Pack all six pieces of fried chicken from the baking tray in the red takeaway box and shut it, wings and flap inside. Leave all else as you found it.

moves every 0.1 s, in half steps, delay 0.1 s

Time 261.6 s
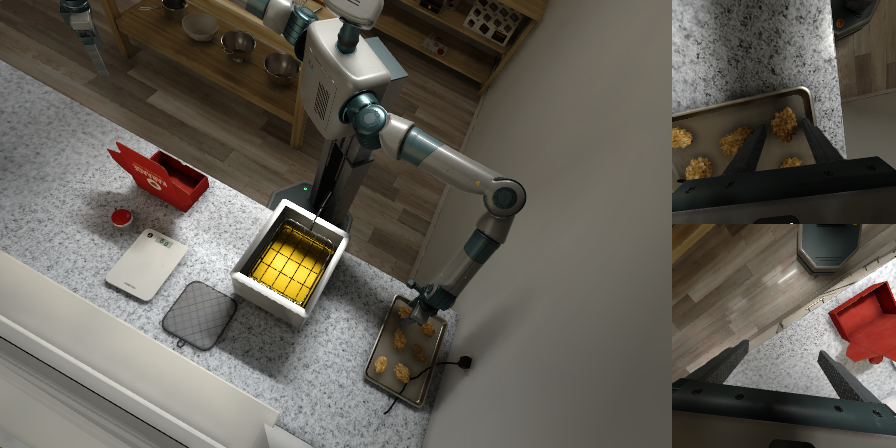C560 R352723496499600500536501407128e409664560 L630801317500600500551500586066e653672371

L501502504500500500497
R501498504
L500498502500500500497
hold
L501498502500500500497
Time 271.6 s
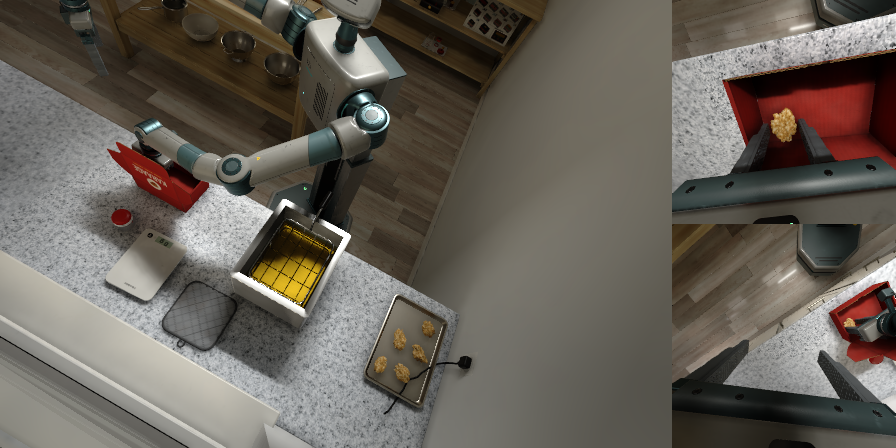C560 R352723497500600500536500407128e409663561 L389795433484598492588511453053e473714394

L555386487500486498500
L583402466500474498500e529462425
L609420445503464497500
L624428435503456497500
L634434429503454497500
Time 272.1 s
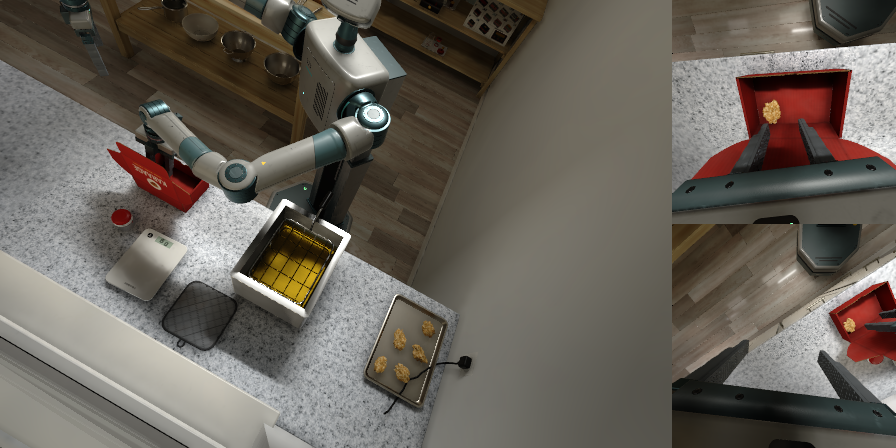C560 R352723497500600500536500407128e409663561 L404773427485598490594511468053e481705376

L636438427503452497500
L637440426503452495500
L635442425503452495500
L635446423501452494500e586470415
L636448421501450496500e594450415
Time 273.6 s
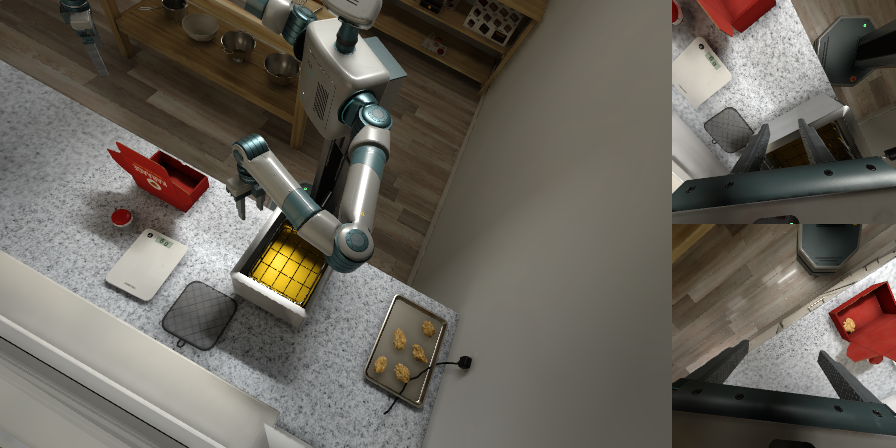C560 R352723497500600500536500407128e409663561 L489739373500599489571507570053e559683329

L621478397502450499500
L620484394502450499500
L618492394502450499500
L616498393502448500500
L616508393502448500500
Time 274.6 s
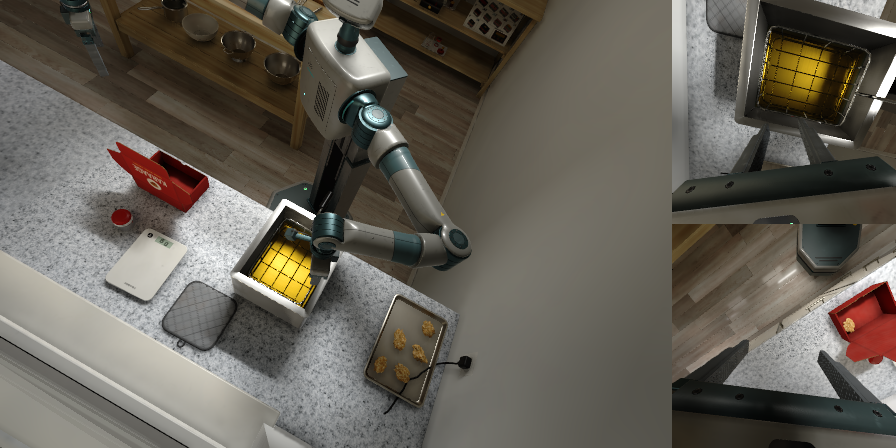C560 R352723497499600500536500407128e409663561 L540741327505600497501503600056e622688342

L609556404500446502500
L607562405500446502500
L606566407500448502500
L606568409498448501500
L605572411498448501500e527502517
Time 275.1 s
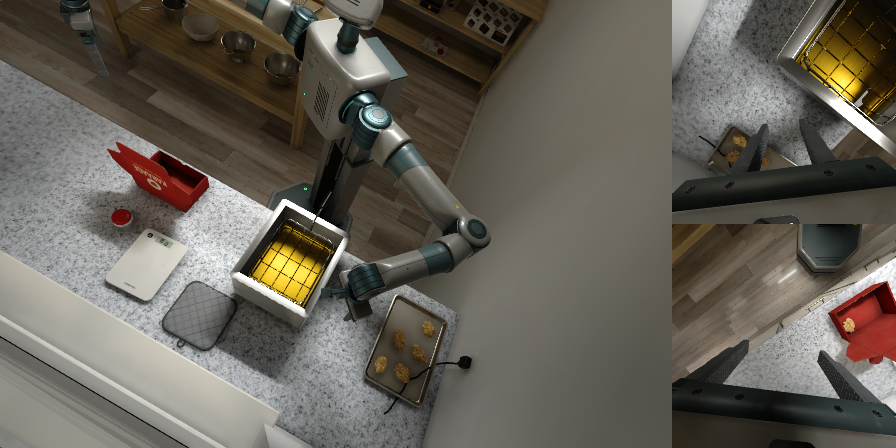C560 R352723496499600500536501407128e409664561 L564755305504600500461501592056e635690350

L603576413498448501500e518504511
L601578412497448503500e507506504
L600580414497448503500e497506497
Re499504496 L600584416497450503500e486508490
L595586419498452501500
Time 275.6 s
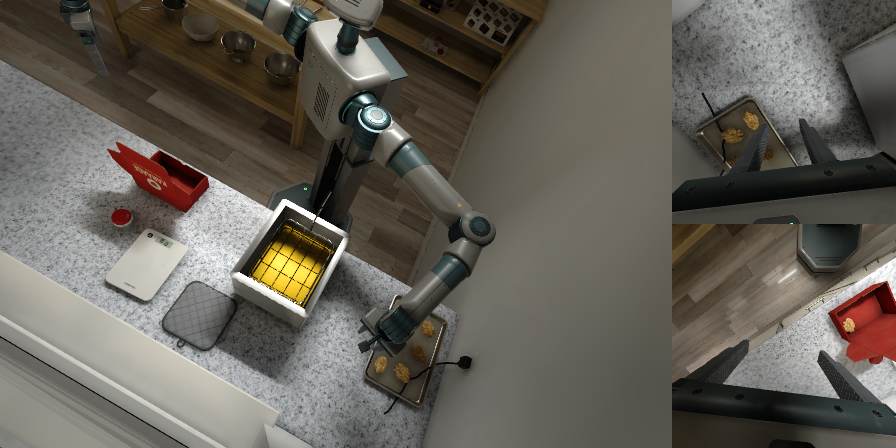C560 R353723496499600500536500407128e409664561 L587772286501600502428500569056e637691352

L582582428496456501500
L567572441496464501500
L542550463496478501500
L519526482
L505508495498496500500
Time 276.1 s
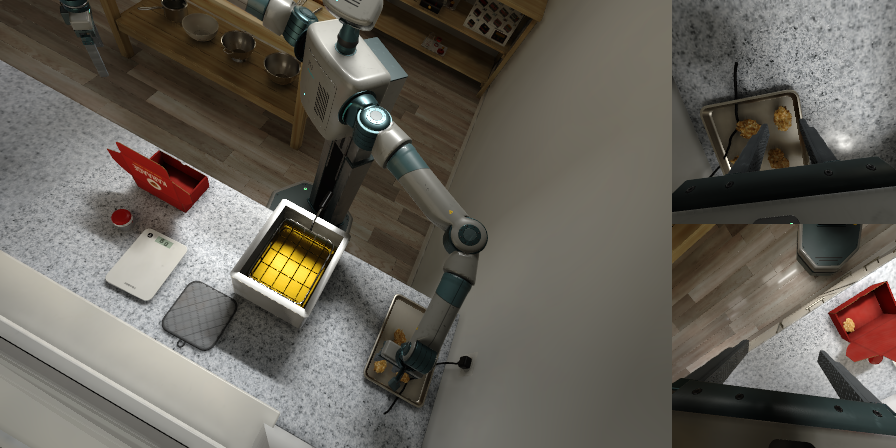C560 R352723496499600500536501407128e409664561 L602788273500600501412499547056e631692347

L500500500
hold
hold
hold
hold
hold
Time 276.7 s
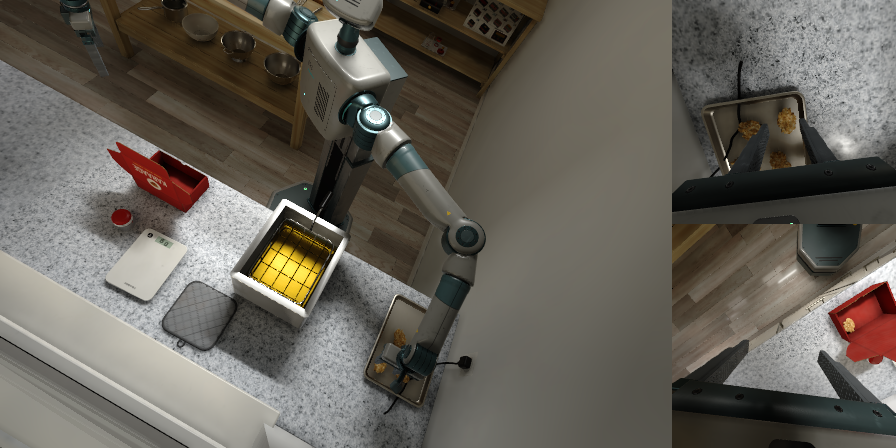C560 R352723496499600500536501407128e409664561 L603789272500600500411500546056e631692347

L497496505
L496496507
hold
hold
hold
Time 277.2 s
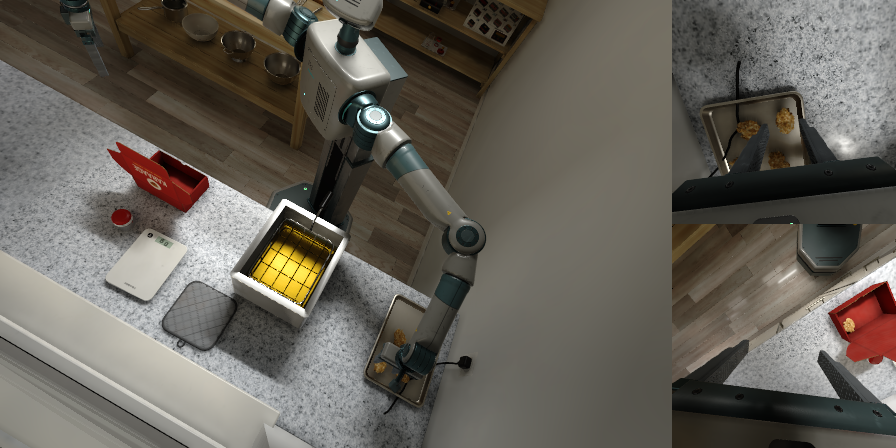C560 R352723496499600500536501407128e409664561 L602789273500600500411500546056e631692347

L500516506500498500497
L502536509500496500500
L501552511
L502558507
L505548503
L508536500
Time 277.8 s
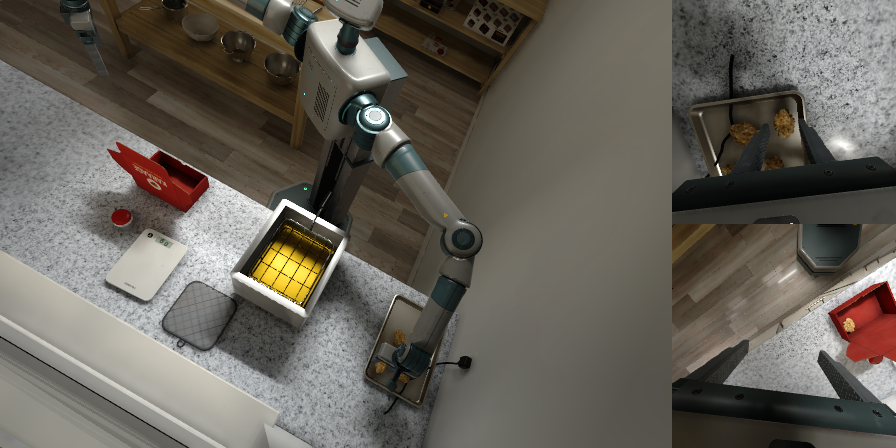C560 R352723496499600500536501407128e409664561 L602798274500600501411500545053e628693345

L508518500498498500497
L506506501498498500497
hold
L501496502500500500497
hold
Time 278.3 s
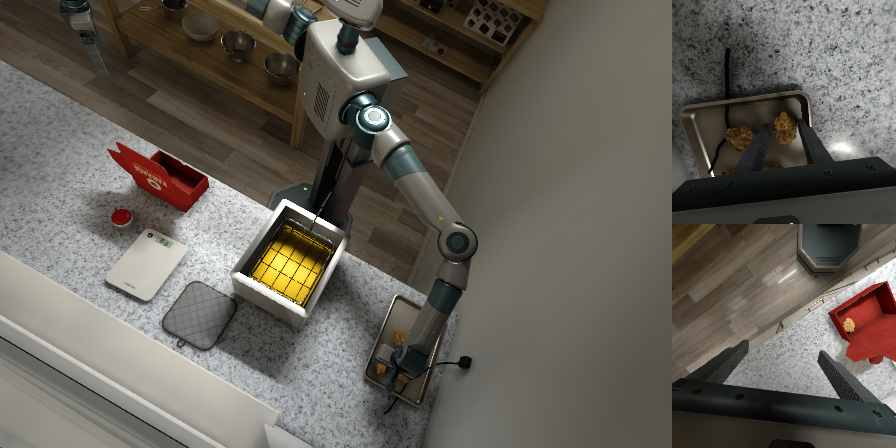C560 R353723496499600500536501407128e409664561 L603802273501600500410500544047e627693344

L500498502500500500497
hold
L501498502500500500497
hold
hold
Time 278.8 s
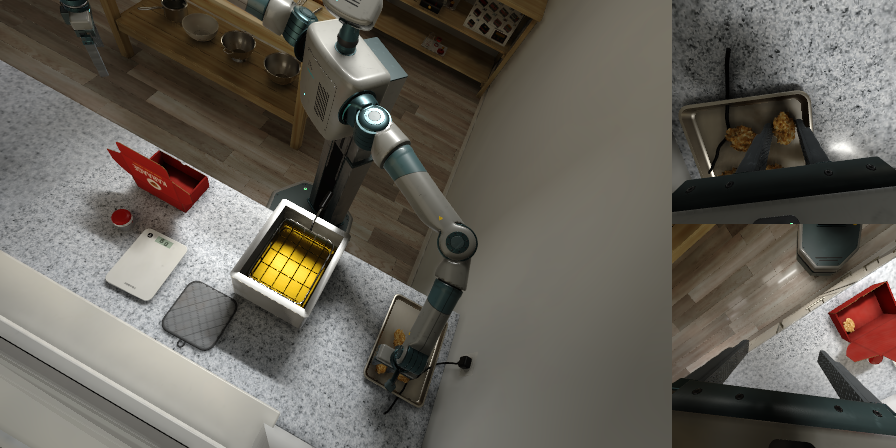C560 R352723496499600500536501407128e409664561 L603802273501600500410500544043e626693344

hold
L499466504500502500497
L494432507500504500500
L472400522500516502500e542492529
L446386540501528502500e540496529
L424382555502540500500
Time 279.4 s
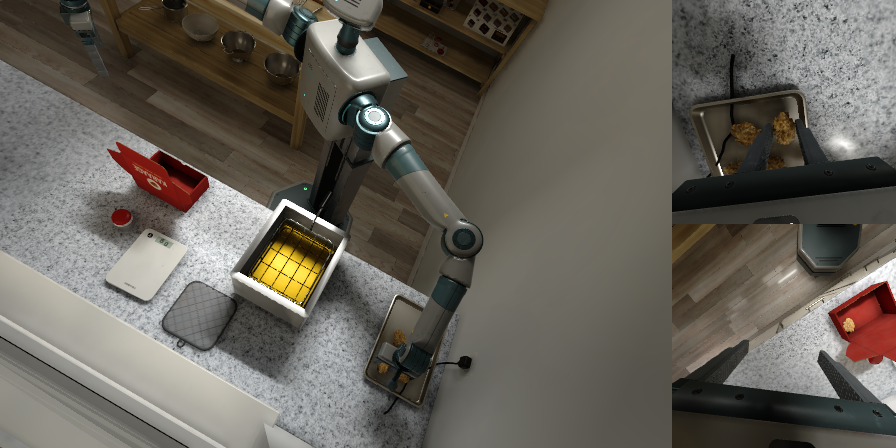C560 R353723496499600500536501407128e409664561 L601791275500600500413500549042e633692349

L412384562502546500500
L406390569502550499500
L403394574504552499500
L401398580504552499500
L402402584504552499500e481498485
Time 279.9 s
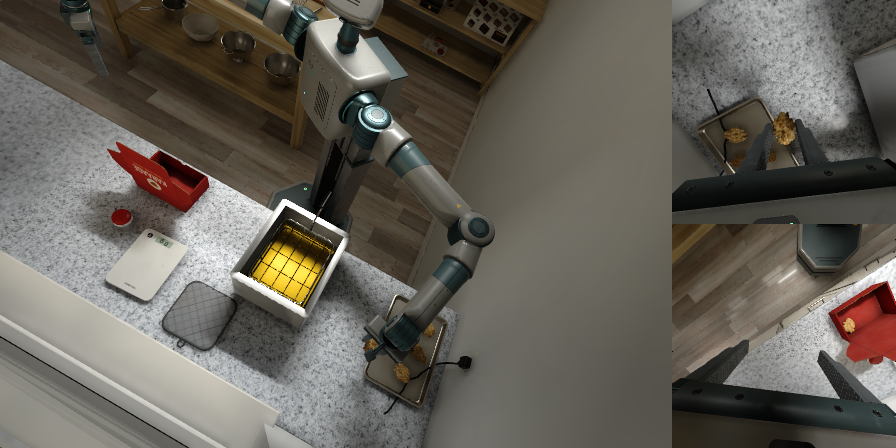C560 R352723496500600500536501407128e408664561 L581766289501600501435500576042e637690351

L399406588504554499500e471502478
L398410592504556499500e460502471
L397416596506556500500
L398422600507556498500
L397430606505556497500
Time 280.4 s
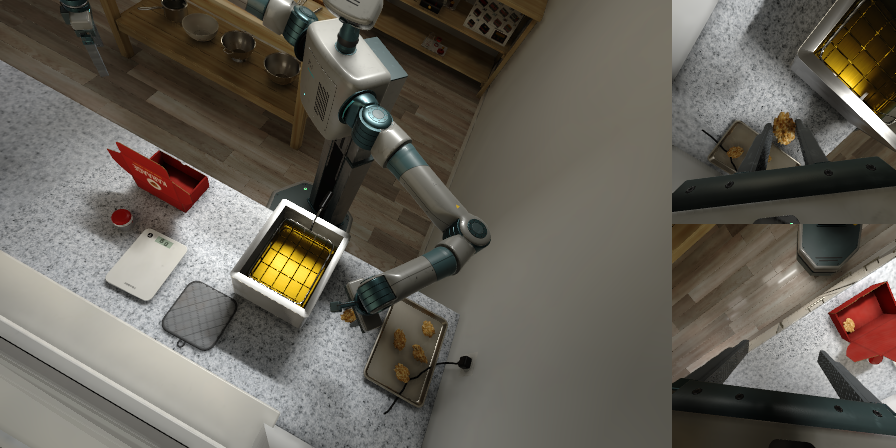C560 R352723496499600500536501407128e409664561 L559747307503600502471499596042e630690346

L398436610505556497500
L398446616504556499500
L401456621504556499500
L401468628505556497500
L403478630505554497500e385484456
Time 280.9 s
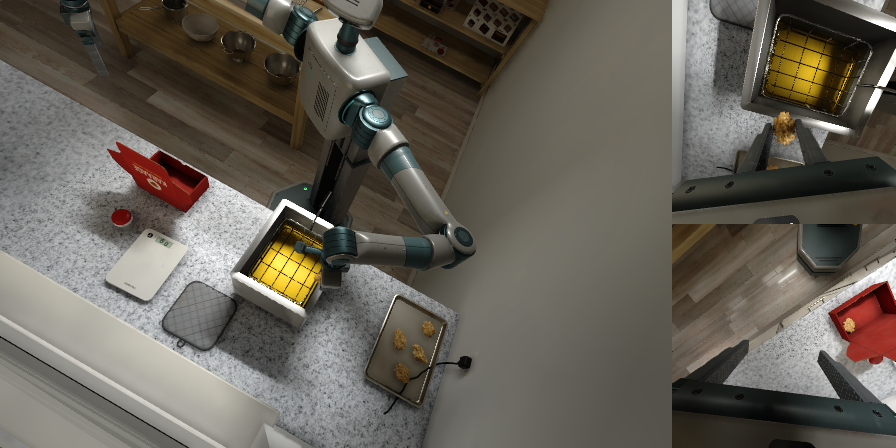C560 R352723496499600500536501407128e409664561 L537734331506600502513497599042e613688337

L404488632505554497500e377480458
L404496632503554497500e365478461
L406506633503552497500e354484467
L406514633503552497500e342486474
L405524630503550497500e331492484
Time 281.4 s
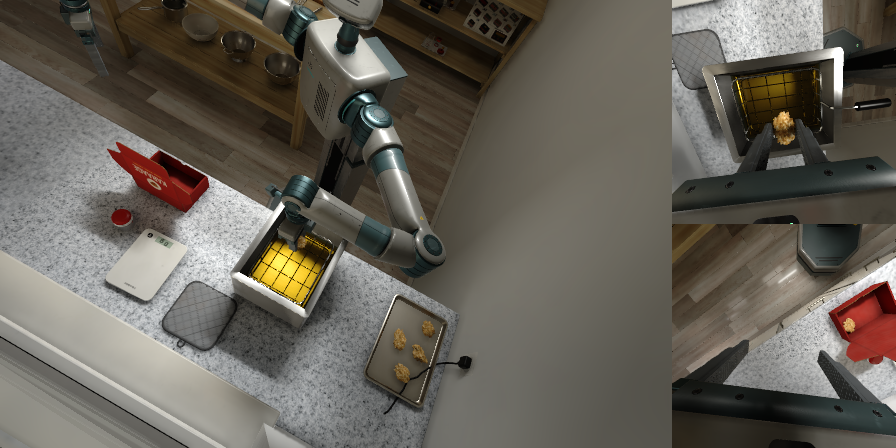C560 R352723497499600500536501407128e409664561 L516733358509600499551496586042e584684329

L403530628503550497500e322494496
L400538623503550497500
L399542619502552499500
L395546612502552499500
L393550605500552498500
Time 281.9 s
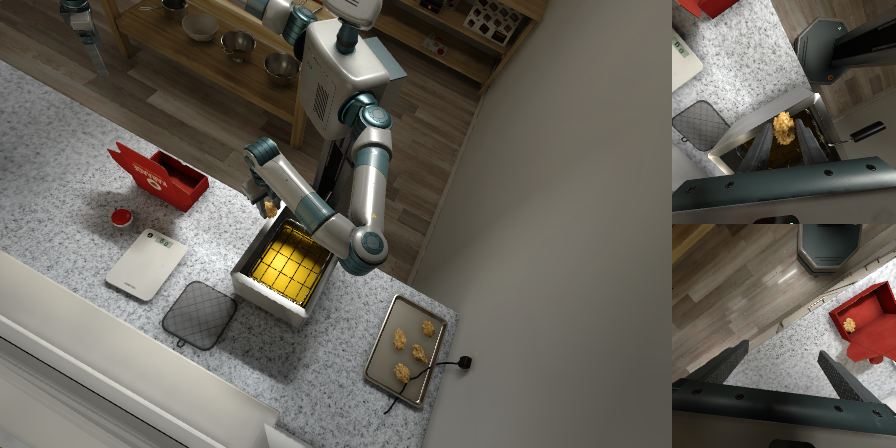C560 R352723497499600500536501407128e409664561 L493741384511599496579494561042e544684331

L388554597500550498500e332526560
L384556590500552498500
L378558580500552500500
L374560573500552500500
L370562564500552500500
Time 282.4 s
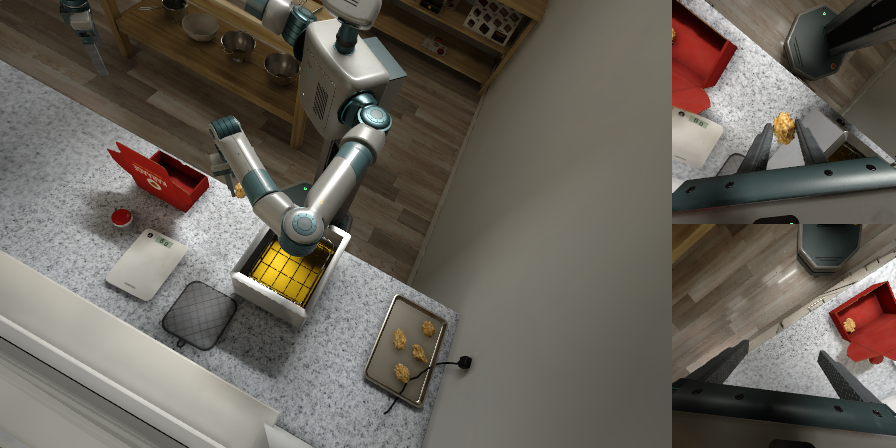C560 R352723497499600500536500407128e409664561 L467753404511599491596491525042e510691346

L369562559498554500500
L365564552498554501500
L364564548498554501500
L362566539498554501500
L365566534498552501500
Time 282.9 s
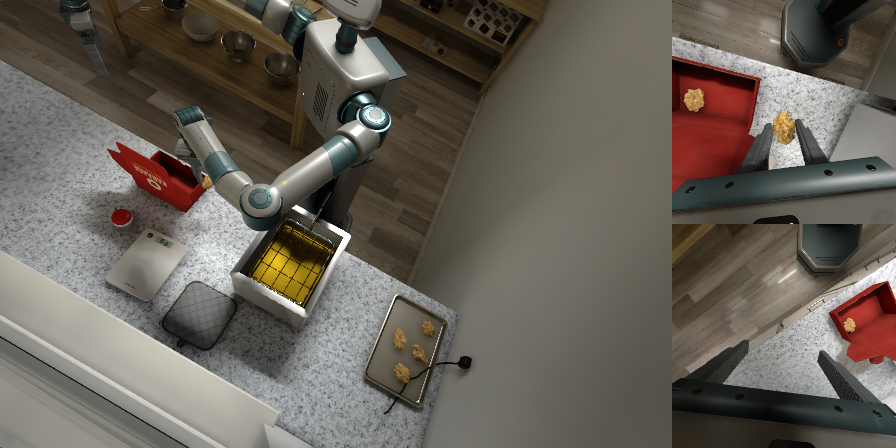C560 R352723497499600500536500407128e409664561 L438767417509599486598489486042e488698366

L376562526497546503500
L394554518499540504500
L432538509499526504500
L464522503500514502500
L488508497
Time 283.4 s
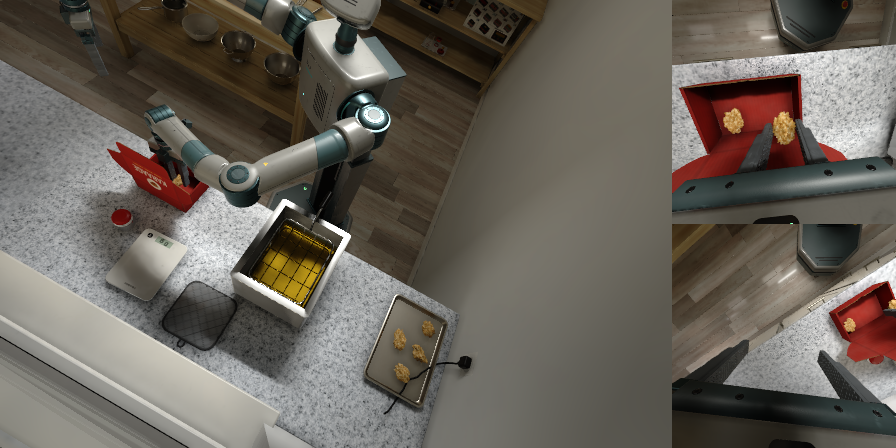C560 R352723497500600500536500407128e409664561 L414779422504598483590489457042e478703381

L499502498500502502500
hold
L502498499
hold
hold
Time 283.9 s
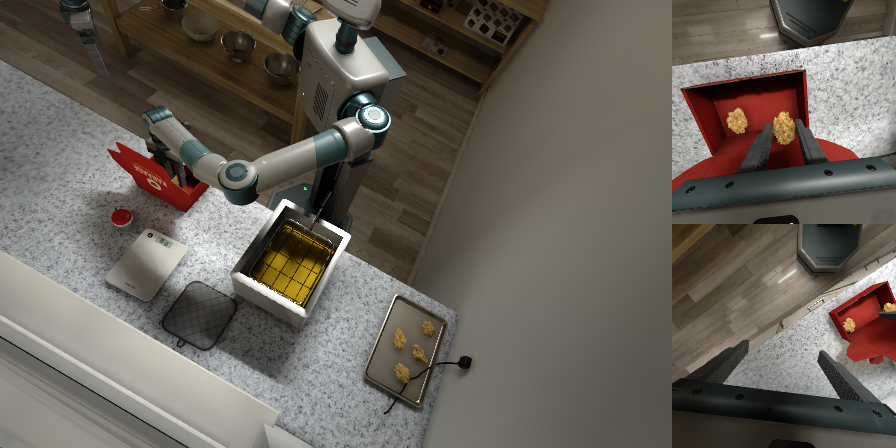C560 R352723497500600500536500407128e409664561 L413780422503598483589489456042e478703381

hold
L505498497
L507498496
L507498496
hold
hold
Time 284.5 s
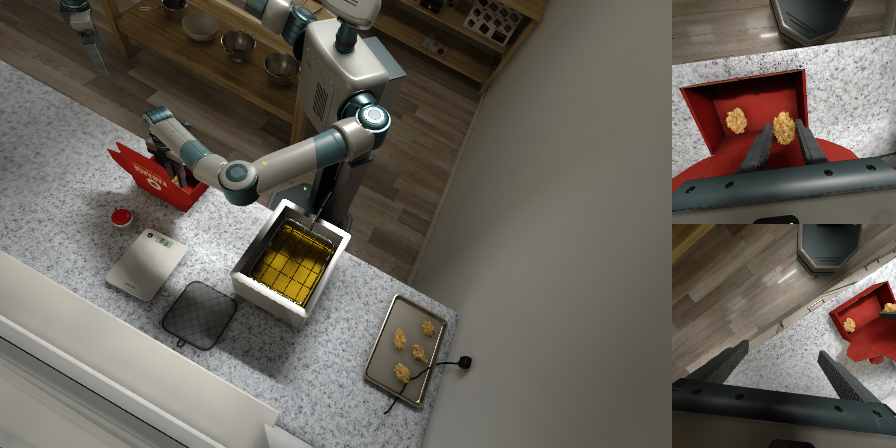C560 R352723497500600500536500407128e409664561 L414780421503598483589489456042e478703380

hold
L503524495
L505552489
L506580483
L506588483
L506582483
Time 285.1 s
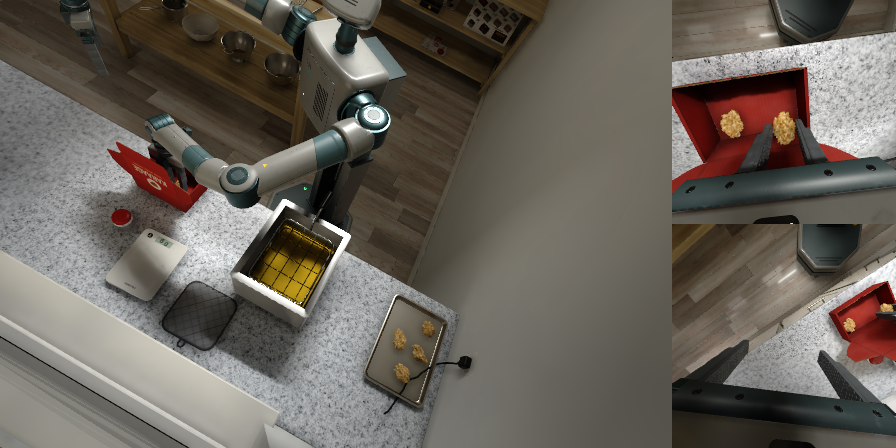C560 R352723497500600500536500407128e409664561 L414789419503598483589489456042e479710380

L505568487
L504544491
L503526495500500502507
L504510499
hold
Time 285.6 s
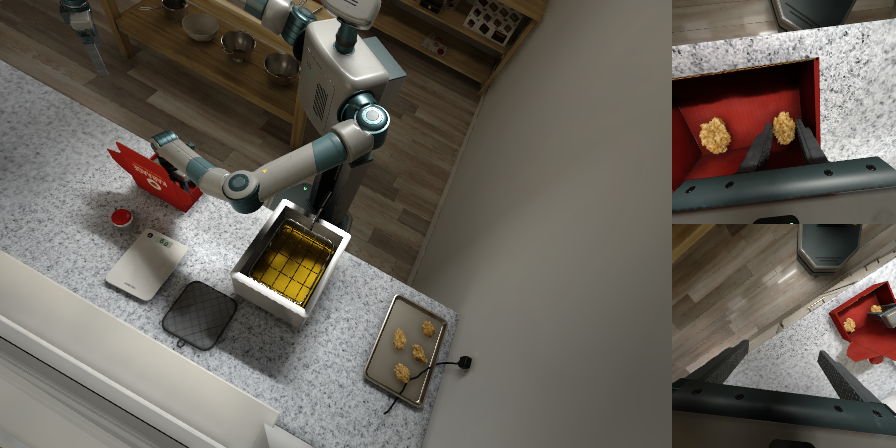C560 R352723497500600500536500407128e409664561 L414802417503598482589489456049e480715381

hold
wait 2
L501464504
L501428511
L500394516
L509382515
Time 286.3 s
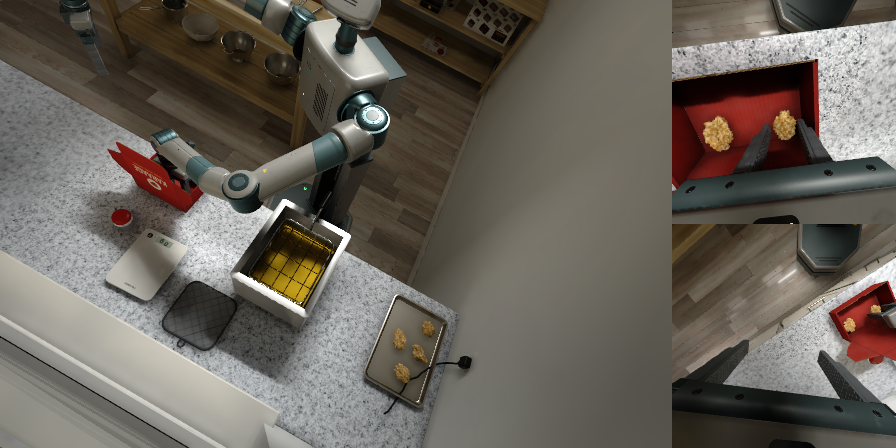C560 R352723497500600500536500407128e409664561 L414795418503598482589490456049e480710380

L540388496502498499500
L577402474502496499500
L611418452504492499500
L628426442504492501500
L639434434504490499500
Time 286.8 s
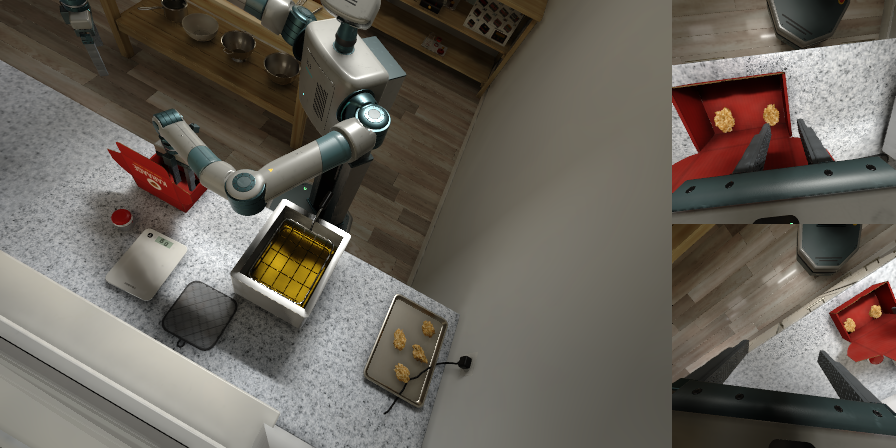C560 R352723497500600500536500407128e409664561 L427773415502599484591491459049e489698364

L641436433502490499500
L642440431502488499500
L640442428502488499503
L637442424504488499500e625468416
L636444419505488497500e638466422
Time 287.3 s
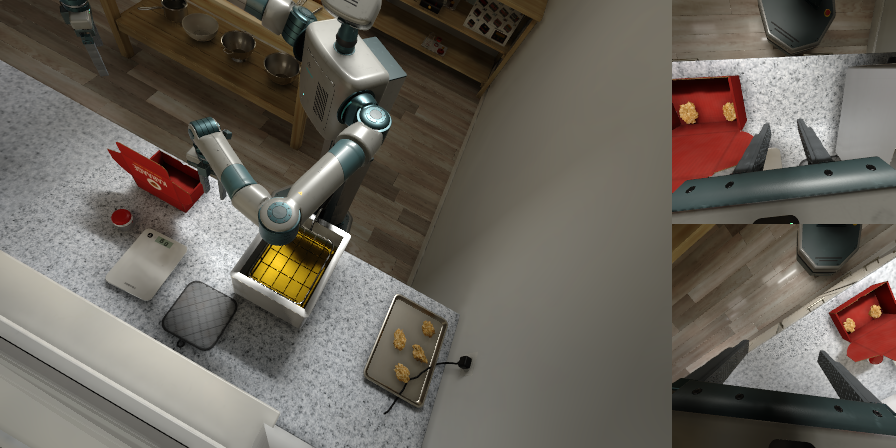C560 R352723497500600500536500407128e409664561 L457759400502599486594493466052e514691343

L633444414505488497500
L632446410504488499505
L627446407502488499500
L624448402504488499503
L621452399504486499500
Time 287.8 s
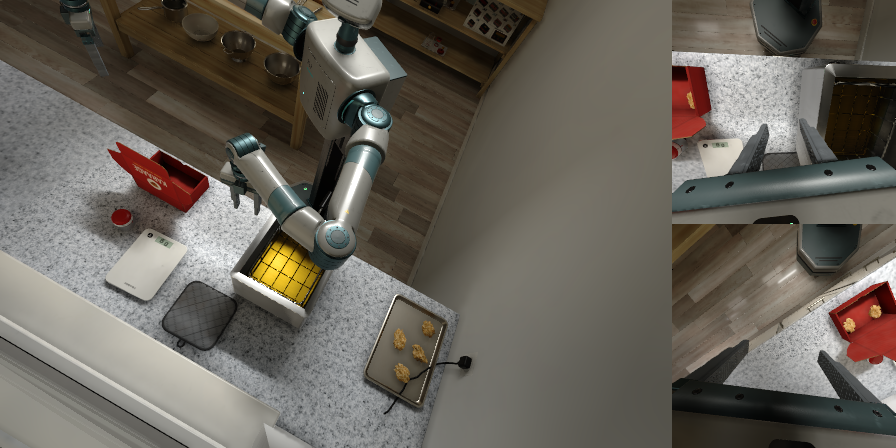C560 R352723497500600500536500407128e409664561 L485747381503599490596495474060e549685330

L618454394504486499503e680492484
L617460391502486500500e674494499
L617468390502486500500e673500511
L619476390502486500500
L619486390504486501505
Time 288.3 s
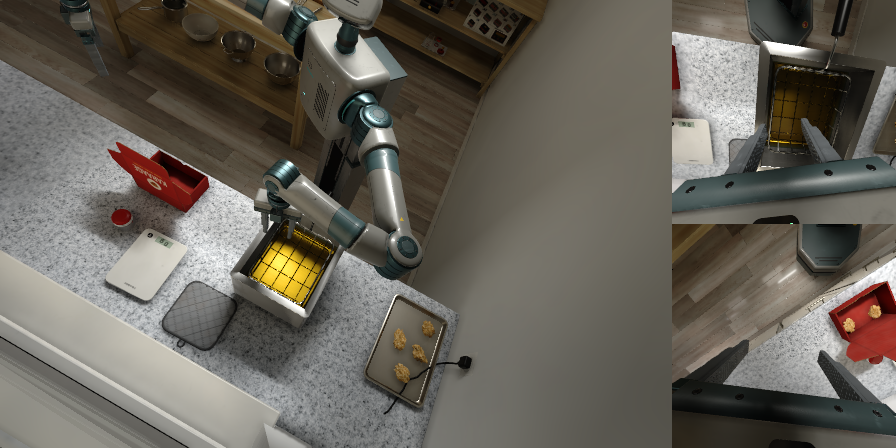C560 R352723497500600500536500407128e409664561 L510738357503600493599496483063e590685330

L622496393504486501500
L625508398502488500500
L628520403502488500500
L629530409500488500503
L631540414500490500500e610514561
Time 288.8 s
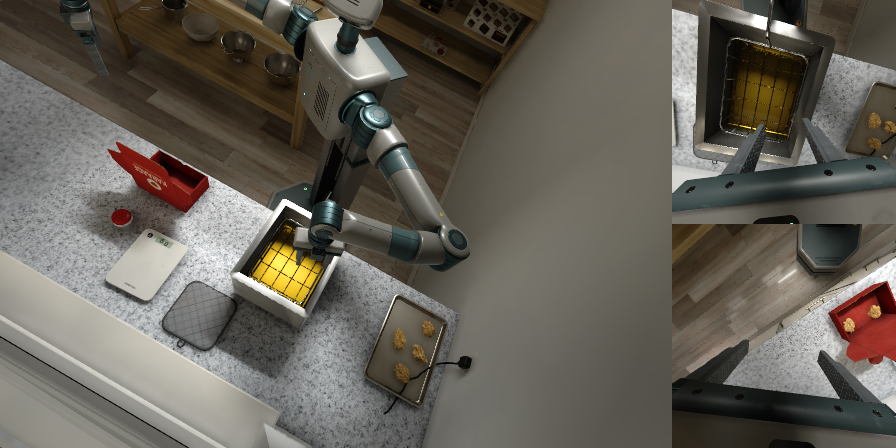C560 R352723497499600500536500407128e409664561 L537740334502600497600498493071e623689342

L632546420500492500500e600514563
Re498504493 L632554426500492500500e590516566
L633560433500492500500e582512566
L632566437500492502500e570510563
L633570441500494500500
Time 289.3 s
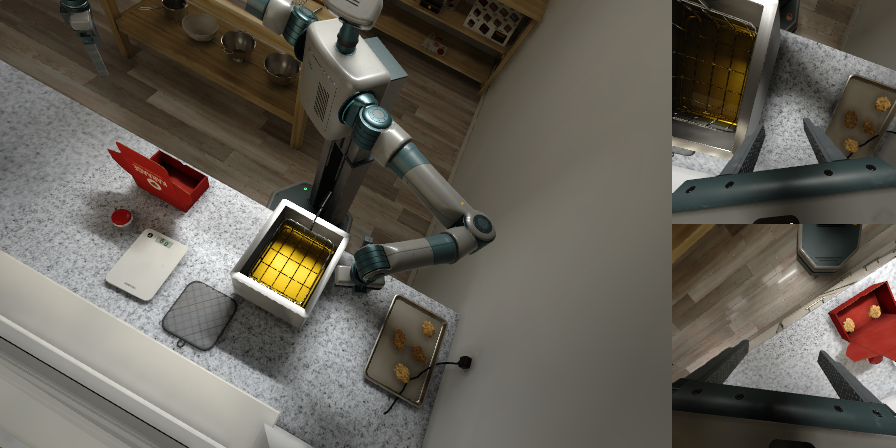C560 R352723496499600500536500407128e408664561 L566751317501600499600499500071e643692357

L634572443500494500500
L634574445500494500500e543506548
L631576449e535506540
Re500494494 L630580451498494500500e527510534
L629584455498494500500e520514526
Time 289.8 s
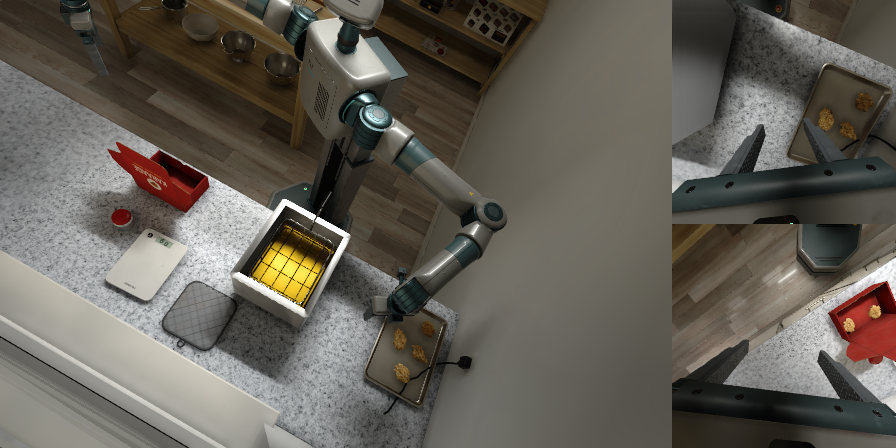C560 R353723496499600500536500407128e408664561 L595768304500600500600500504071e653693368

L625584456
L613582463500496500500
L592572470
L558548482
L527526490
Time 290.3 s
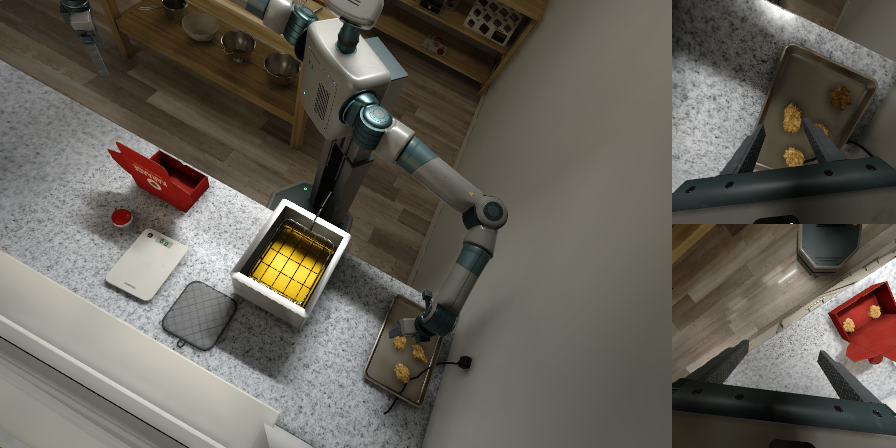C560 R353723496499600500536501407128e409663560 L620787295500600501600500507071e654695369

hold
L501500502
hold
hold
hold
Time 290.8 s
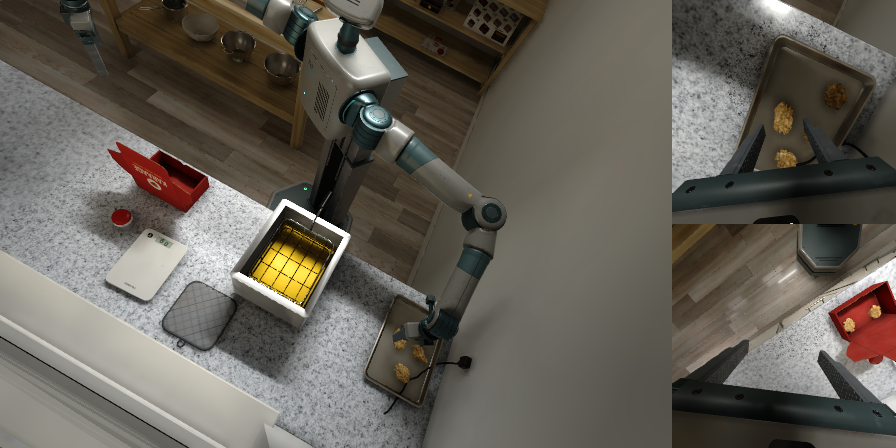C560 R352723496499600500536501407128e409663561 L622789294500600500600500507071e654696369

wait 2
L499498504
L497498505
hold
L499496506
hold
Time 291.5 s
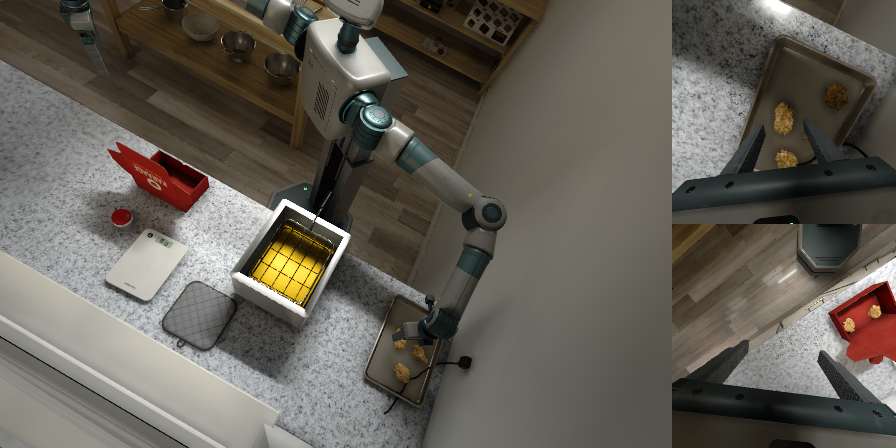C560 R352723496499600500536501407128e409663561 L622789295500600500600500507071e654695369

hold
hold
L501520502500510502497e497512497
L501542504500520502500e495518497
L501560504500520500497e490520491
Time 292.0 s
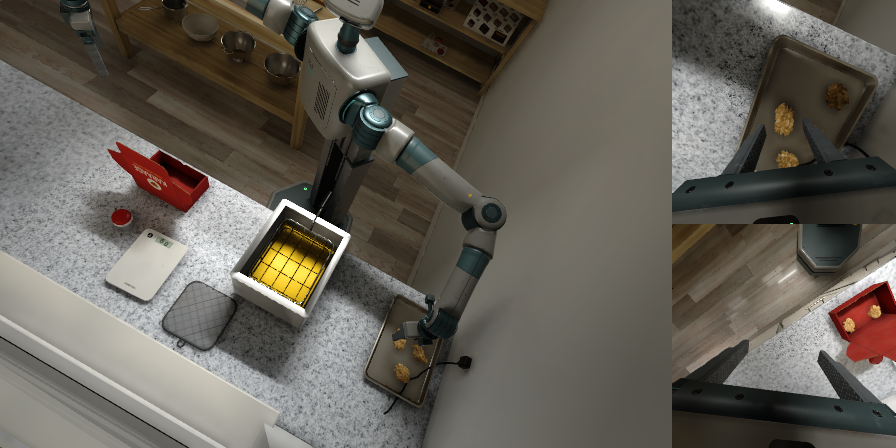C560 R352723497499600500536500407128e409663560 L622792295500600500600500502068e654697369

L500562502
L501550502498504500497
L500528502
L501510504
hold
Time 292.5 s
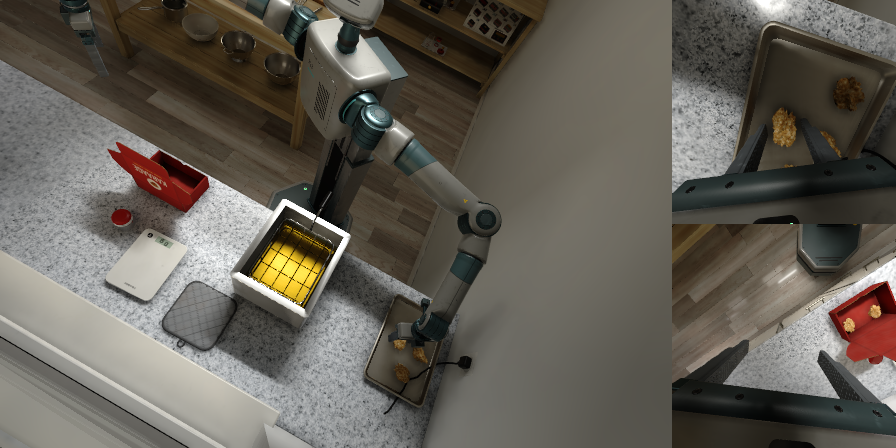C560 R352723496499600500536501407128e409663561 L622802295500600500600500497062e652699367

hold
L501498502500500500497
hold
L500498500500500500497
hold
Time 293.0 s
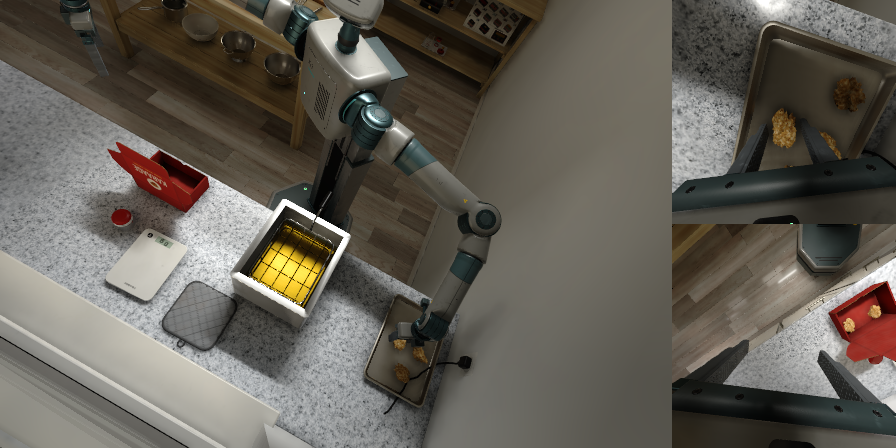C560 R352723496499600500536501407128e409663561 L622802295500600500600500497056e652699367

L501498502500500500497
hold
L501496504500500500497
hold
L500496502500500500497
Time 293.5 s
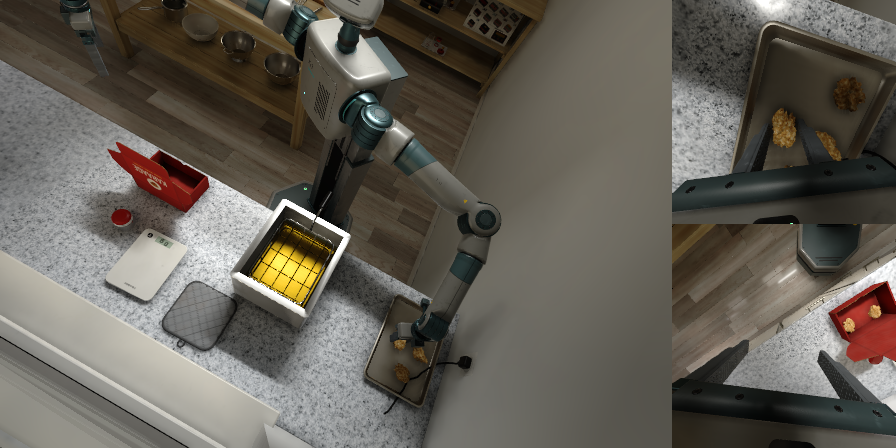C560 R353723496499600500536501407128e409663561 L622802295500600500600500497050e652699367

L501498502
L501498502500500500497
hold
hold
L501498502500500500497
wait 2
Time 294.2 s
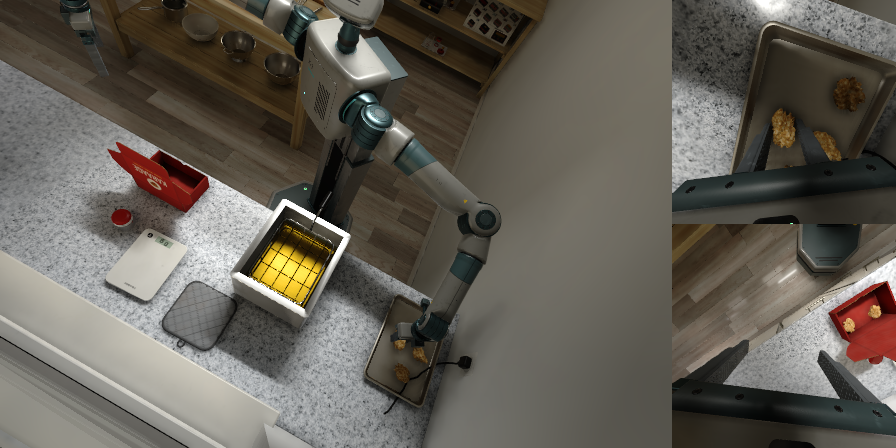C560 R352723496499600500536501407128e409663561 L622802295500600500600500497044e652699367

L497466503
L490432506e512486511
L464402518e518478519
L434390533e514478516
L408386545e510478511
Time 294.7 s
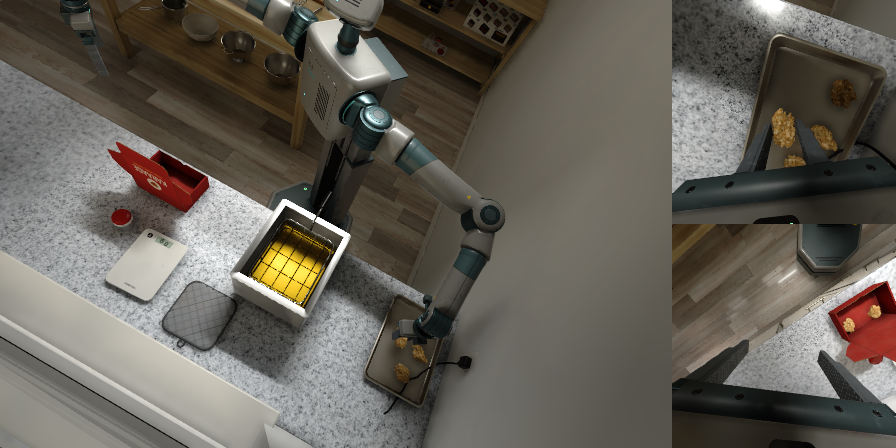C560 R353723496499600500536501407128e409664560 L617788297500600500600500497044e655696370

L392388551500502500500e499482498
L387394554
L382398557500504500500
L381402560
L378404564e469494461
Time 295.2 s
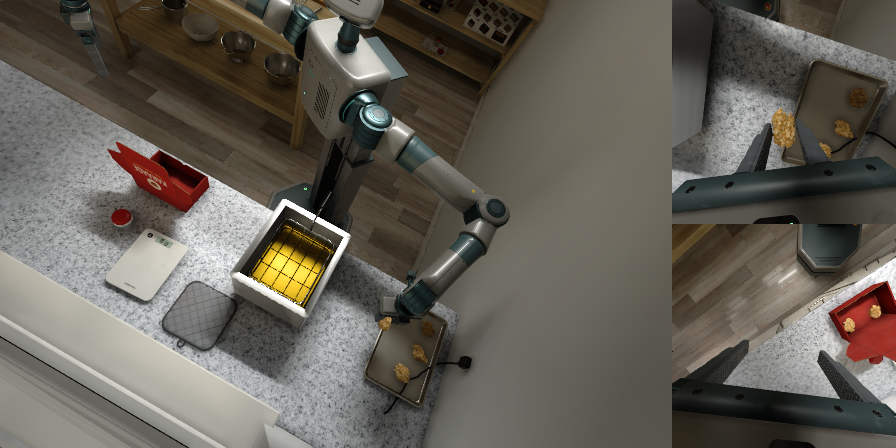C560 R352723496499600500536501407128e409663561 L592765308500600499600500495044e653692368

L378408566500502502500e459498452
L375410567500504502500e448500443
L375414569e440498437
L374418571500504500500
L374424573500504500500
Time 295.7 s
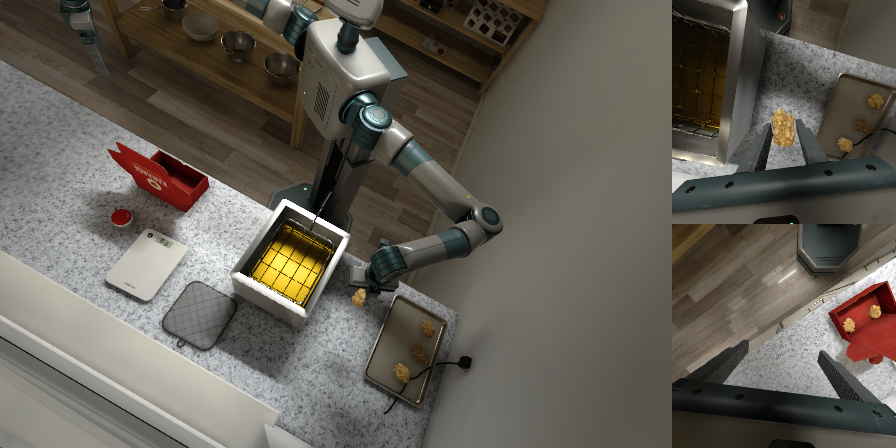C560 R352723496499600500536501407128e409663561 L565746322500600498600500493044e643691356

L372430579
L372438583501504502500
L371446587501506502500
L371458591500506502500
L370470595500506500500
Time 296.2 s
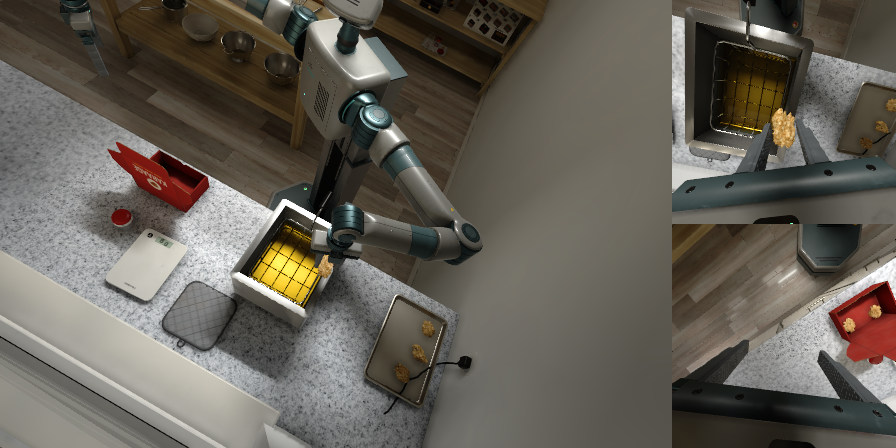C560 R352723496499600500536501407128e409663561 L536733340500600497599500490044e619688340

L371484599500506500500e346480440
L372496604500508502500e339480451
L376510605498508501500e334478462
L380522608498508501500
L380532606500508502500
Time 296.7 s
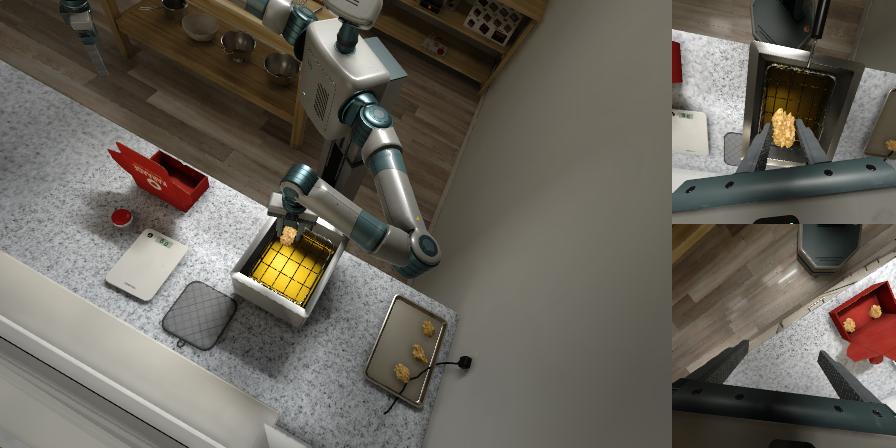C560 R352723497499600500536501407128e409663561 L508733361500600495599499485044e583683329

L381540604500510502500
L382548600500510502500
L382552598498510501500e328518520
L381556595497510503500e330520535
L379558593497512503500e338526543
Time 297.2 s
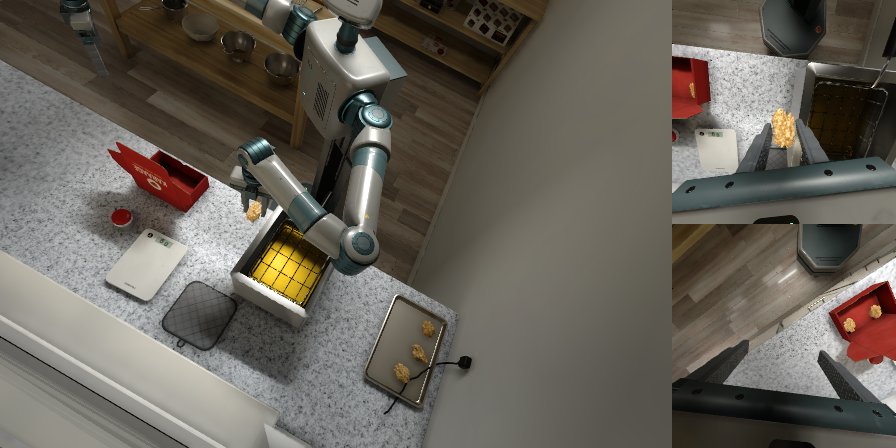C560 R352723497499600500536501407128e409663561 L481744383499600493597499477044e544686331

L378558591497512503500e346532552
L377558586497512503500e357532560
L375558584497512503500e362534570
L372558581497512503500e371534576
L369556578497512503500
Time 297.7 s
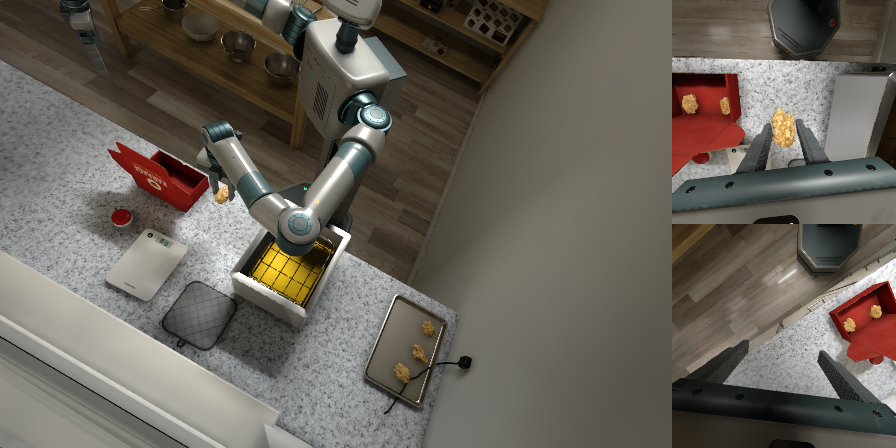C560 R352723497499600500536500407128e409663561 L453757402498600491595499469044e511692345

L370558574497512503500
L368558574497512505500
L368556572497512505500
L367556569497512505500
L368556565497512505500
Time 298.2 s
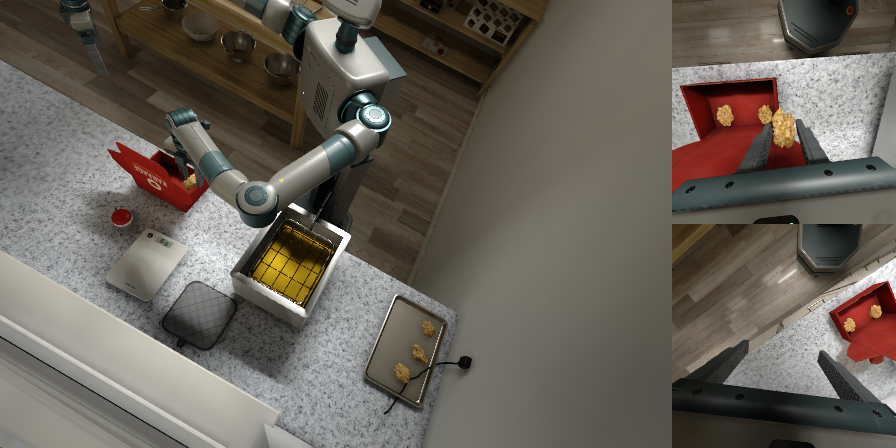C560 R352723497499600500536500407128e409663561 L424770420496599489592499461044e487699367

L380554558497512505500
L397548546497510505500
L433532528
L466518512
L490506498500502502500
